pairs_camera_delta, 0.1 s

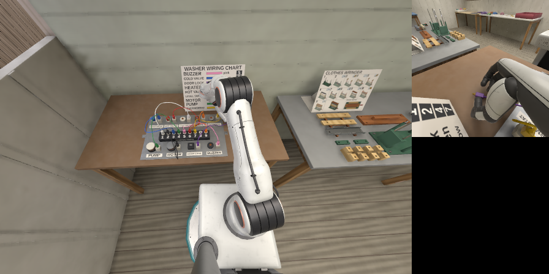R 215 -147 967, 45 18 87, 58 68 -44, 21, tips 24 36 154, 24 96 156, 9 61 105, -14 57 94, -30 55 85. Base. Head 0 56. Camera 751, 0 -55 -83

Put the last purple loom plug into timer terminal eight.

position x=-1 y=+8 z=+8 rotation rx=-0.1 ry=-0.2 rz=-0.4 grip=-7 thumb thumb_x=+0 thumb_y=+5 thumb_z=+0 index index_x=+0 index_y=-5 index_z=+0 middle middle_x=+0 middle_y=+0 middle_z=+0 ring ring_x=+0 ring_y=+0 ring_z=+0 little little_x=+0 little_y=+0 little_z=-1 | base forward=+0 left=+0 turn_left=+0.0
